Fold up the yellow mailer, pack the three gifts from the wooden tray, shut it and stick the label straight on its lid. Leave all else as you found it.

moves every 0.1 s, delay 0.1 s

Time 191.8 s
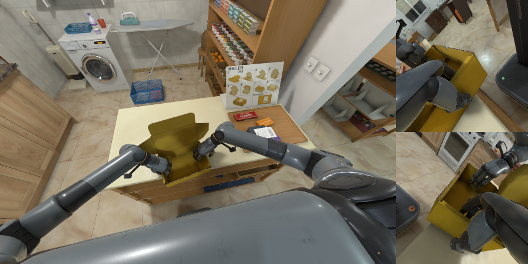C555 R512671327500600500407500463053t517516624i527584624m506586624r484582621e599594286 L456674305501600500400501506002t523462623i525439625m506448625r486436623e394595237 E488555

R500505501t500503500
R501505501t500503500
R501505501
R500505501t500503500
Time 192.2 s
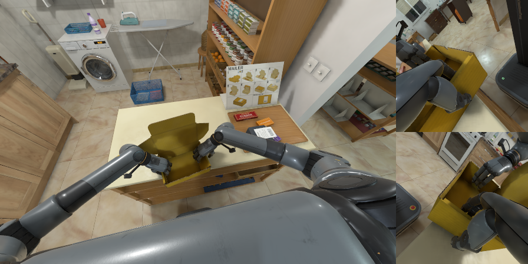C555 R512673327500600500407500463049t517519624i527584624m506586624r484582621e598595286 L456674305501600500400501506002t523462623i525439625m506448625r486436623e394595237 E488555

hold
Rt500502500
Rt500502500
Rt500502500
Rt500502500
Rt499502500
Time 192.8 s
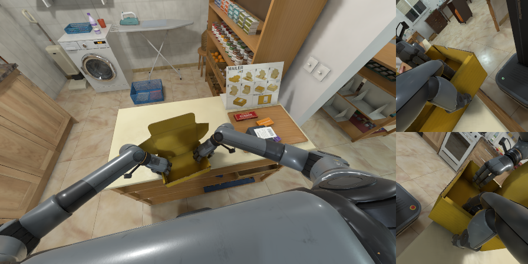C555 R512674327500600500407500463045t517524624i527584624m506586624r484582621e598595286 L456674305501600500400501506002t523462623i525439625m506448625r486436623e394595237 E488555

Rt499502500
Rt500504500i500501500m500489501r500501500
Rt502513500i499494500m500493503r501494500
Ri499491501m500492502r501489501
R500501501i499492502m500491501
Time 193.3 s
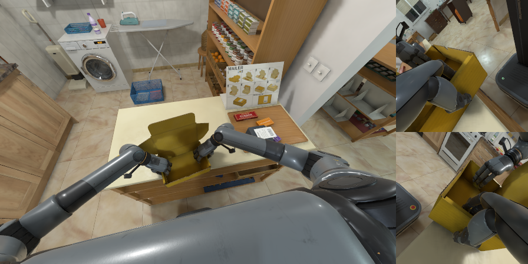C555 R512674327500600500407501463032t518532624i527581625m506581627r485579621e598595286 L456674305501600500400501506002t523462623i525439625m506448625r486436623e394595237 E488555

Rt501505500i499492501m500489500
R500501501t502509498i499490500m500488498r500496499
Rt502513496i499488499m500486496r500496499
Ri499488499m500485495r500495500
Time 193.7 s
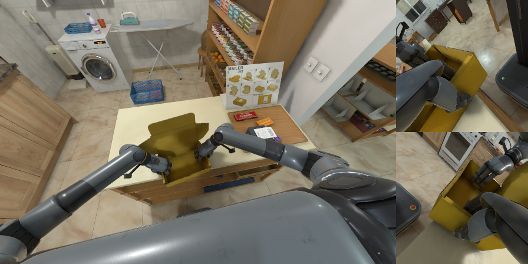C555 R512674327501600500407501463019t519536624i526572626m506572627r485572622e598595286 L456674305501600500400501506002t523462623i525439625m506448625r486436623e394595237 E488555

Rt502513495i499487497m500485494r501494500
Rt503514495m500485494r501494499
Rt503515495i499490498m500485494r501494499
hold
